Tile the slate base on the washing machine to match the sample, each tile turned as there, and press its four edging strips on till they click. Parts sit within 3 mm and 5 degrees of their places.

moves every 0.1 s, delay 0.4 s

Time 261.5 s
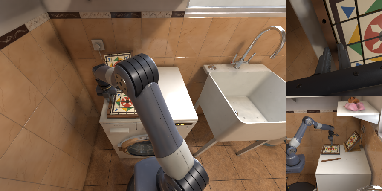C548 R446644370500600499600500504021e495546313

hold
hold
R501498500
R501494500
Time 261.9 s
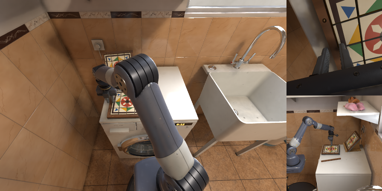C548 R446645370500600500600500504023e495546313

R501491499
R501493499
hold
hold
R501499499500500500477
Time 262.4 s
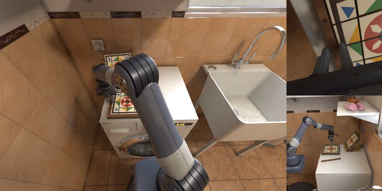C548 R446643370500600500600500504023e495546313

hold
hold
hold
hold
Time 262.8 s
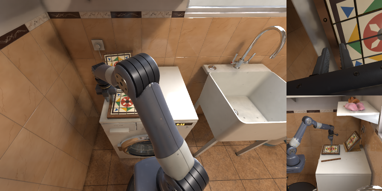C548 R446642370500600500600500504022e496545312

R501502500
R501505500
R502507499
R502506499
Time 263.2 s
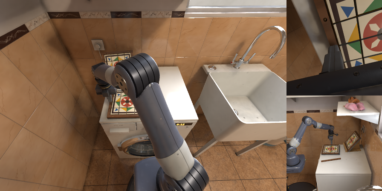C548 R446642370500600500600500504000e496545312

R501506499
R501510499
R501512499
R501514499
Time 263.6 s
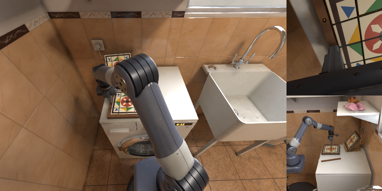C548 R446644370500600500600500504000e495546313

R501515499
hold
hold
R501510499
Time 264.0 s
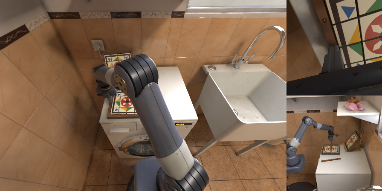C548 R446645370500600500600500504000e495546313

R501506499
R501501499
R502496499
R504489499
R509484500500499500540
R527488502500498500500
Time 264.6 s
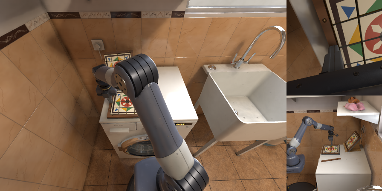C548 R446644370500600500600500504000e495546313

R547494503500496500500
R557497504500495500500
R559498504500495500500
R560498504500495500500
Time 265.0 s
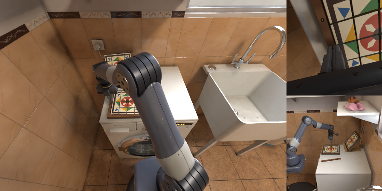C548 R449640370500600500600500505006e497545312

R561497504500495500500
R561497504501495500500
R561498504500495499500
R561498504500495499500
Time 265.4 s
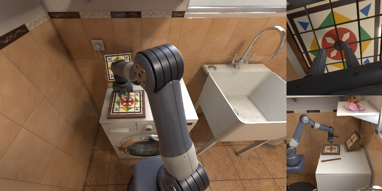C548 R473639372500600500599500512040e508538310

R560498504500495499500
R557498504500495500500
R554498504500496500500
R541498503500497499500
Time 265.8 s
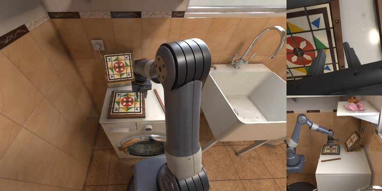C548 R499639375500600500598500520040e520534307

R526499502500498499500
R512499501
hold
hold
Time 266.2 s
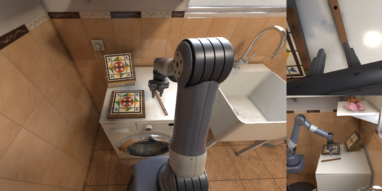C548 R523638377499600500597501526040e530532306

hold
hold
hold
R500500500
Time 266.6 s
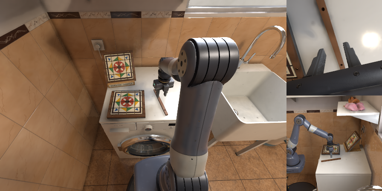C548 R528638377500600500596500527040e532532307

hold
R500500499
R500500499
hold
R500500500500500500486
R500502499
R500505499
R500513499
R500521499500499500500
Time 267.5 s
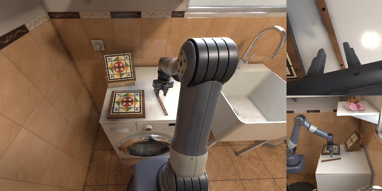C548 R527638377500600500596500527040e532532307

R501522499
R501518499
R500512499
R500508499
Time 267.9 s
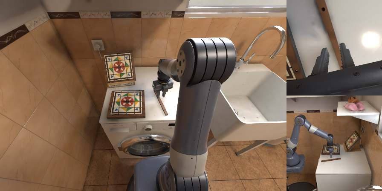C548 R527641377500600500596500527026e532533308

R501505499
R501502499500500500484
hold
hold
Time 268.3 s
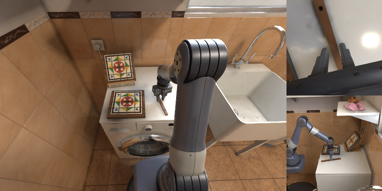C548 R527649377500600500596500528026e531535313

hold
R500498500
R500491500501500500494
R499482500501499500500
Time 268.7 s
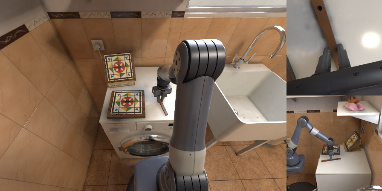C548 R527651377500600500596500528016e531536313

R490473503500493500500
R478470508499485500500
R463480514500474500500
R450493519500465500500
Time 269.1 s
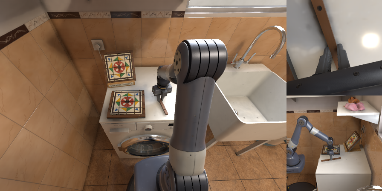C548 R527648377500600500596500528015e531535312

R444500521500462500500
R444500521500462500500
R445500520500462501500
R445500520500461501500
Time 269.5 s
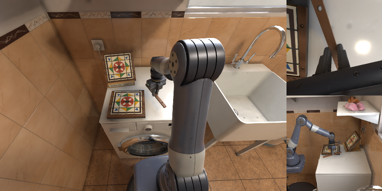C548 R515638382501600500583499555015e528534310

R446499520500462501500
R451500518501466501500
R468506512501477501500
R484510506500488500500
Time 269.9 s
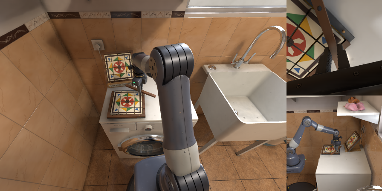C548 R490638390501600500539500592015e517541318

R496507502
R500502500
hold
hold
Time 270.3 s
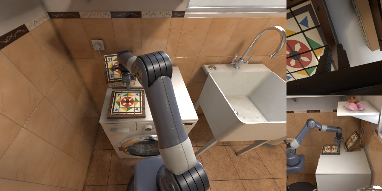C548 R473640397501600500498500600015e507550325

hold
hold
R502498499
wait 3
R501502499
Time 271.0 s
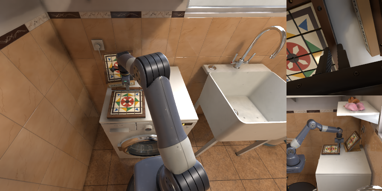C548 R472642397501600500496500600015e506552326

R501505500
R501506500
R501504500
R501503499
R501501499501500501510
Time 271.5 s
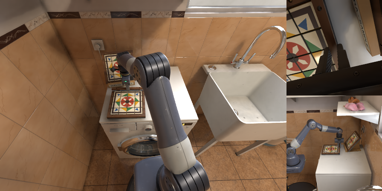C548 R472642397501600500496500600015e506552326

R501500499500500500508
R501499499500500500500
hold
hold
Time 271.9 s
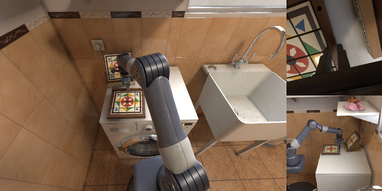C548 R472645398501600500496500600016e506553327

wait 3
R501498499
R501494499
R501491499500500500477
R501493499
hold
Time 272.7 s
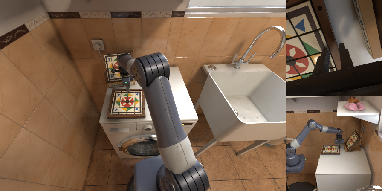C548 R472645398500600500496500600023e506553327

hold
hold
hold
hold
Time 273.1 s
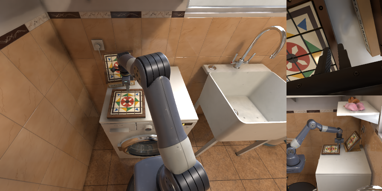C548 R472642397500600500496500600013e506552326

R501501499
R501504499
R501507499
R501507499
R501507499
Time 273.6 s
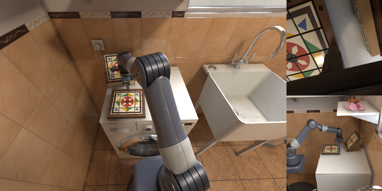C548 R472642397500600500496500600000e506552326

R501509498
R501512498
R501515498
hold
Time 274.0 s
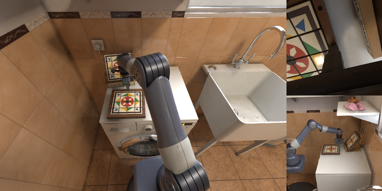C548 R472644398500600500496500600000e506552327

R501515498499500500500
hold
hold
R501510498
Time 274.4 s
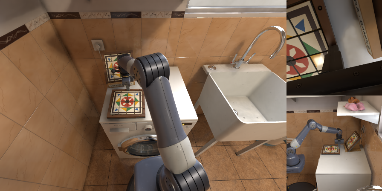C548 R472645398500600501496499600000e505553328

R501505498
R501501498
R501495498
R501488497
R503480495500500500540
R509472485500500500540
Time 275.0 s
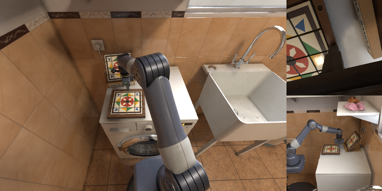C548 R472644398500600500496500600000e506552327

R516466474500500500540
R520460467500500500540
R522458464500500500540
R522458463500500500540
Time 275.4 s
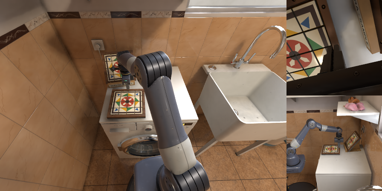C548 R473639396500600500496500600007e507550325

R521458464500500500540
R520459465499500500540
R519463468499500500534
R515472476
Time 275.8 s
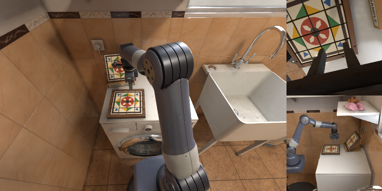C548 R481622382500600501496499600043e514537311

R510482485
R505492493
hold
hold
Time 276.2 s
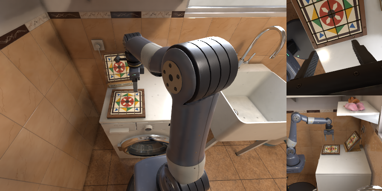C548 R489605368500600501496499600079e522528294

R500500499
hold
hold
hold
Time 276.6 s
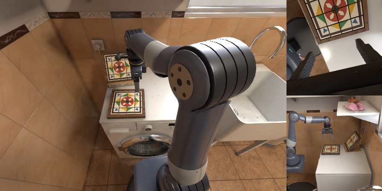C548 R491602365500600500496500600090e524526289

hold
hold
hold
hold
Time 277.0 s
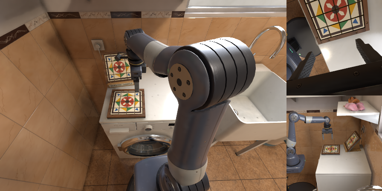C548 R491602365500600500496500600090e524526289

hold
hold
hold
hold
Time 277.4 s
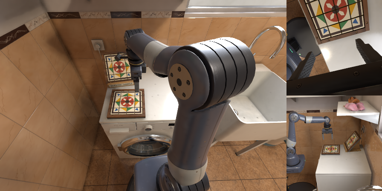C548 R491602365500600500496500600090e524526289

done
